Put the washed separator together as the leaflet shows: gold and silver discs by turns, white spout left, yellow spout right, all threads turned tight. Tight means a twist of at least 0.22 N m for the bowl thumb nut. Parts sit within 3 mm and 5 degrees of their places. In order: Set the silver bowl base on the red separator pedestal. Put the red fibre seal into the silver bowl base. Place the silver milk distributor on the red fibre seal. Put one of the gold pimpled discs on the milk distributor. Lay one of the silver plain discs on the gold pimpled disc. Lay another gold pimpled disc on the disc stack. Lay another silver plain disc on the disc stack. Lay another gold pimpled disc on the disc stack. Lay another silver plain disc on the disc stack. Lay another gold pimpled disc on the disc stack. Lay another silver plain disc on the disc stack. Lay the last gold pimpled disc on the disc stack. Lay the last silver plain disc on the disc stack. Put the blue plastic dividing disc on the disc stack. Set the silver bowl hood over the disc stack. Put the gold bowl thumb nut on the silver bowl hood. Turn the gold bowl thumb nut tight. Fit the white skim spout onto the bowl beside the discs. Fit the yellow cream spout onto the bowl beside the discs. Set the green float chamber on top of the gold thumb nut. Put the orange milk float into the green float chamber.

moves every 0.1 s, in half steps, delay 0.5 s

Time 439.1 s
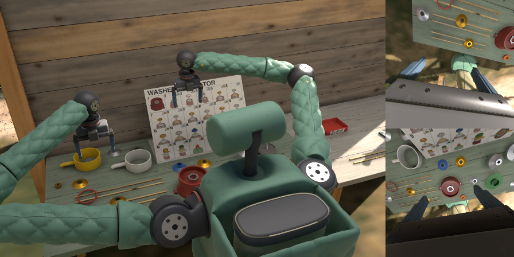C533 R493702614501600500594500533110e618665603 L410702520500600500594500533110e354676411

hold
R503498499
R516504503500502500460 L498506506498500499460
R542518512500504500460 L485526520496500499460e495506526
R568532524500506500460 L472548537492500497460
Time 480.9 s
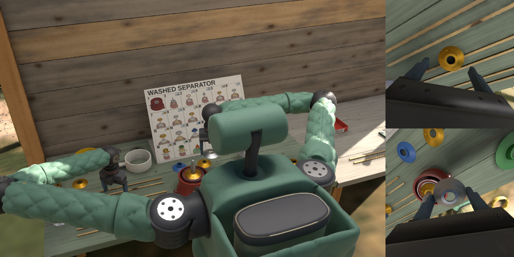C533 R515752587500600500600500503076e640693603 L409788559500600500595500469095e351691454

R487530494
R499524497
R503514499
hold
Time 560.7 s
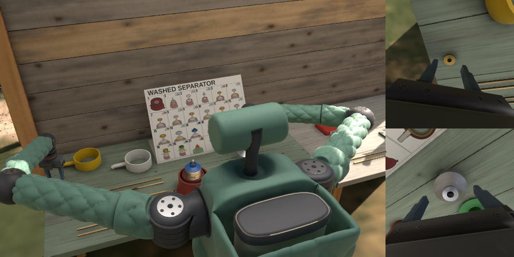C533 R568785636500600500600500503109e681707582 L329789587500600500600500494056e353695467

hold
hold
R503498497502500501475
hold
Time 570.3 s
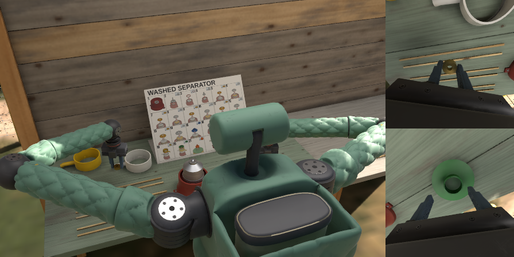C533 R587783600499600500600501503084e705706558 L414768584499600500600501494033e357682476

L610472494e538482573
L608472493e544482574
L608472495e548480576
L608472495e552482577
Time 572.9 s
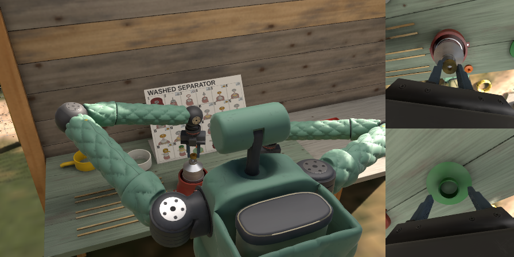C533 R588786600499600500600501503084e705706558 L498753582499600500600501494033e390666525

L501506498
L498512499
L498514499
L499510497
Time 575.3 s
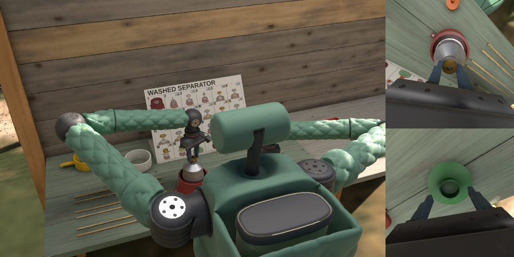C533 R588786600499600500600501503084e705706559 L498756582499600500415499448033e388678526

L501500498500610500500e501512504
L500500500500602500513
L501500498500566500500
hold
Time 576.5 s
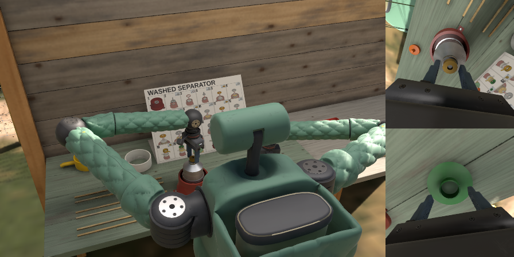C533 R588786600499600500600501503084e705706559 L498757582500600500432499573046e387681526

L499496497500392500500e508496507
L499498497500394500500
L499498497500392500500e510494508
L499498497500390500500
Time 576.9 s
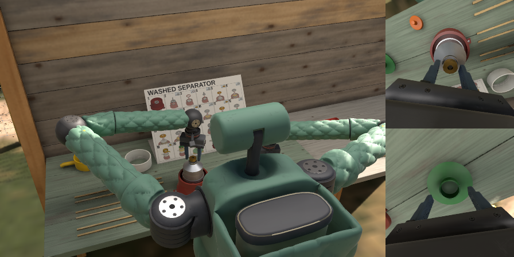C533 R588786600499600500600501503084e705706559 L498757582500600500400500504046e387679526

L499496497502392501500e507488505
L499498497502392501500
L499496497500392500500e510494508
L499498496500390500500
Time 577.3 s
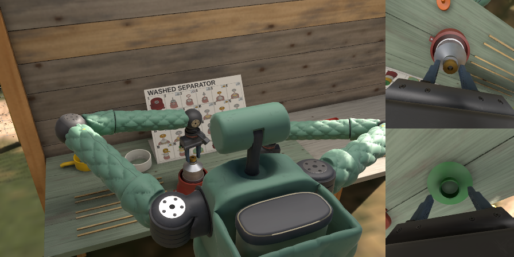C533 R588786600499600500600501503084e705706559 L498757582500600500434500425046e387678526

L499498497501392498500e507490505
L499498497501392498500
L499496497500392500500
L499498496500392500500e510492508
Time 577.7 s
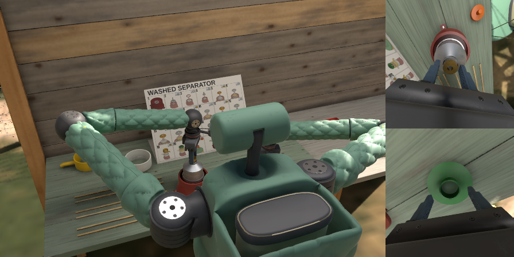C533 R588786600499600500600501503084e705706559 L498757582499600500507500400046e388675526

L499496497500390500500
L499496497500390500500e509488505
L499498497501394498500
L499496497503394499500e511492506
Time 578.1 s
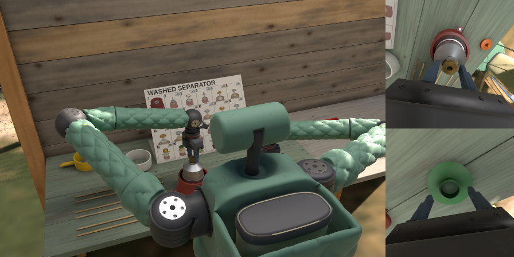C533 R588786600499600500600501503084e705706559 L498757582499600500569500428046e389672526

L499498497500392500500
L499498497500394500500e511484506
L499498497500394500500
L499496497502394501500
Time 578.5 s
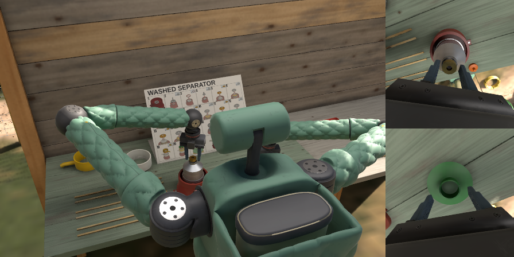C533 R588786600499600500600501503084e705706559 L498757582500600500600500499046e390669526

L499498497500390500500e509486505
L499496497501398498500
L501496498503438499500
L499498496500478500500
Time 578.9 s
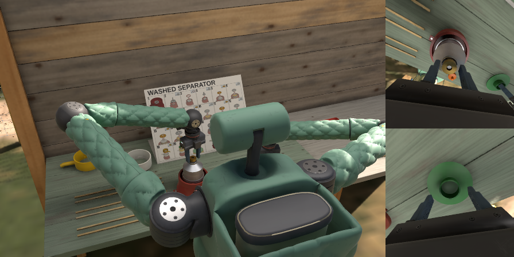C533 R588786600499600500600501503084e705706559 L498757582499600500571501570046e391665526

L499498497
L499498497500500500478
hold
hold
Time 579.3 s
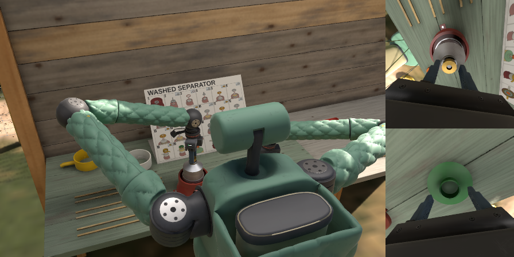C533 R588786600499600500600501503084e705706559 L498757582500600500510500599046e392661525

hold
hold
hold
L499496497500544500500
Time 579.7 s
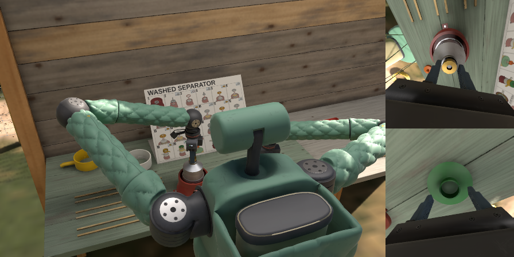C533 R588786600499600500600501503084e705706559 L498757582500600500510500600033e392661525

L499498497500590500500e499522508
L499498497500606500500
L499498497500608500500e499522508
L499498497500608500500
L498498499500608500500
L498498499500606500500e501524509
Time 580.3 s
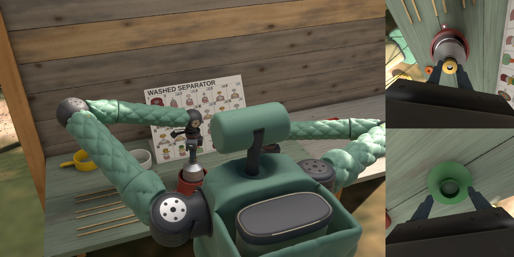C533 R588786600499600500600501503084e705706559 L498757582500600500540500592033e392663525

L498498499502608501500
L501498498502610501500e500516506
L499498497502608501500
L499498497500608500500
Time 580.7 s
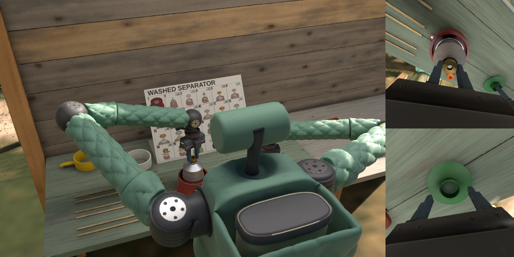C533 R588786600499600500600501503084e705706559 L498757582500600500593500536033e390668526

L499498497500608500500e502520507
L501498498502608501500
L501498498502610501500e502516507
L499498497500606500500
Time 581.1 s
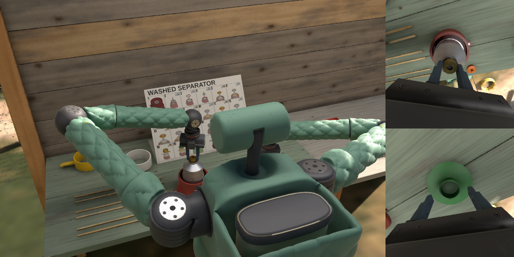C533 R588786600499600500600501503084e705706559 L498757582500600500591500458033e389670526

L499498497500608500500e502518507
L501498498502608501500
L501498498502608501500e502516507
L501498498502606501500
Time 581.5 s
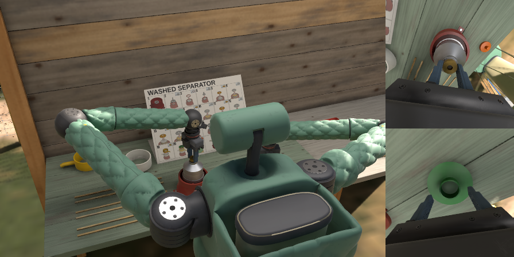C533 R588786600499600500600501503084e705706559 L498757582500600500543500410033e388673526

L499498497501606498500e501516504
L499498497501610498500
L501498498501610498500
L501498498500608500500e504516508
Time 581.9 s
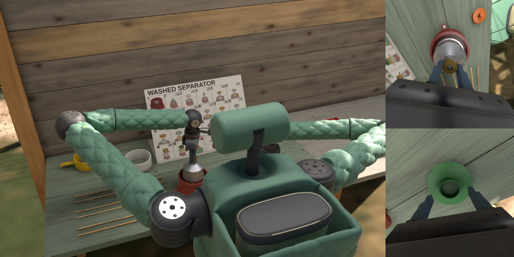C533 R588786600499600500600501503084e705706559 L498757582499600499465499406033e388676526

L501498498501608498500
L499498497501608498500e499514502
L499496497501606498500
L499496497501608498500e502518505
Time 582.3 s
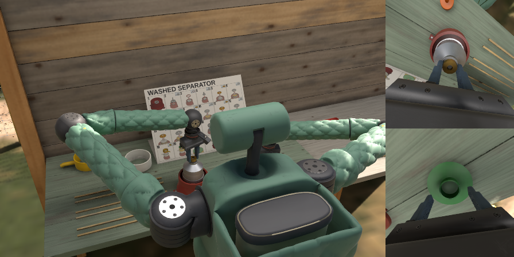C533 R588786600499600500600501503084e705706559 L498757582499600500409499458033e387679526

L501496498500600500513
L499496497500562500500
L499496497501524498500
hold
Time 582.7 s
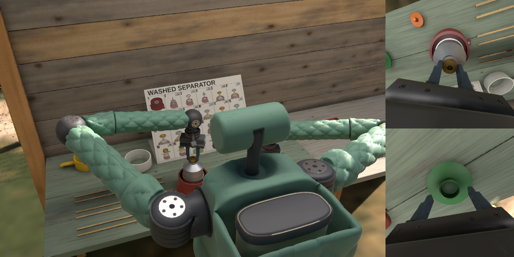C533 R588786600499600500600501503084e705706559 L498757582499600500410499544033e387681526

L499498496500492500500
L499498497500456500500e508498507
L499498497500416500500
L499498497502396501500e505492504
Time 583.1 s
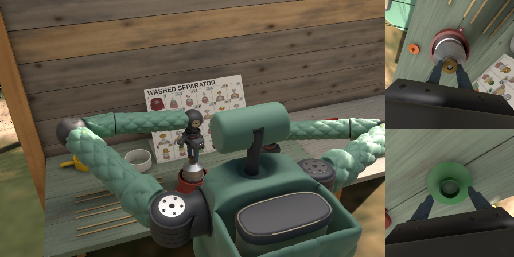C533 R588786600499600500600501503084e705706559 L498757582499600500442500581046e387682526

L499498497502392501500
L499496497500394500500e508494507
L499496497501392498500
L499498497503390499500e505494504
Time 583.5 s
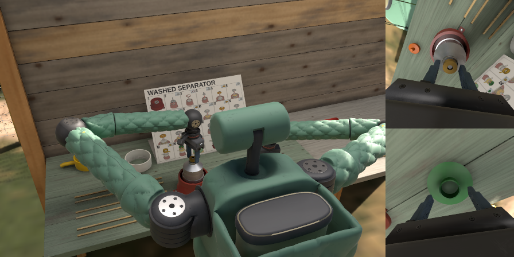C533 R588786600499600500600501503084e705706559 L498757582499600500426500567046e387682526

L499500497500394500500
L501496498500390500500e508492507
L499496497500390500500
L499496497500394500500e505490504
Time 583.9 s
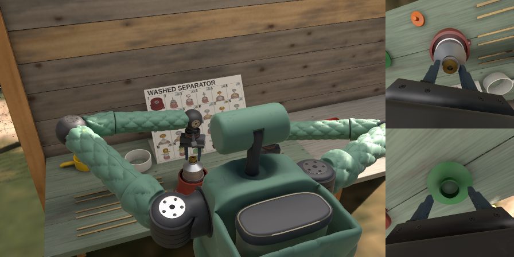C533 R588786600499600500600501503084e705706559 L498757582499600500400499494046e387679526

L499498497500392500500
L499496497500394500500
L499498496500394500500e508494507
L499498497500392500500
